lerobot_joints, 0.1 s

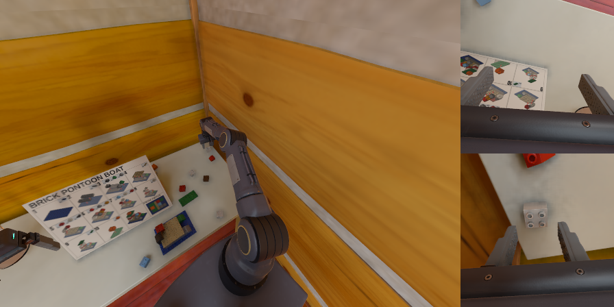R joints 25 72 10 31 -30 57 2, 690 -454 791, 23 -7 -97, 29 96 0, 51. L joints -11 16 -18 96 -16 68 0, 441 298 1031, 0 0 -100, 0 100 0, 110. Torso joints 511. Base. Camera 32 -55 1525, 50 -46 -73, -68 -74 0
{"right_j1.pos": 25.3, "right_j2.pos": 72.5, "right_j3.pos": 9.9, "right_j4.pos": 31.0, "right_j5.pos": -30.1, "right_j6.pos": 57.0, "right_j7.pos": 2.3, "right_grip.pos": 47, "left_j1.pos": -11.0, "left_j2.pos": 15.7, "left_j3.pos": -18.1, "left_j4.pos": 95.8, "left_j5.pos": -16.4, "left_j6.pos": 67.7, "left_j7.pos": -0.4, "left_grip.pos": 100, "t1.pos": 511.4, "forward.pos": 0.0, "left.pos": 0.0, "turn_left.pos": 0.0}

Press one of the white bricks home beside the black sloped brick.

{"right_j1.pos": 25.3, "right_j2.pos": 72.4, "right_j3.pos": 9.9, "right_j4.pos": 31.0, "right_j5.pos": -30.1, "right_j6.pos": 57.0, "right_j7.pos": 2.4, "right_grip.pos": 47, "left_j1.pos": -11.0, "left_j2.pos": 15.7, "left_j3.pos": -18.2, "left_j4.pos": 95.8, "left_j5.pos": -16.4, "left_j6.pos": 67.7, "left_j7.pos": -0.4, "left_grip.pos": 100, "t1.pos": 511.3, "forward.pos": 0.0, "left.pos": 0.0, "turn_left.pos": 0.0}
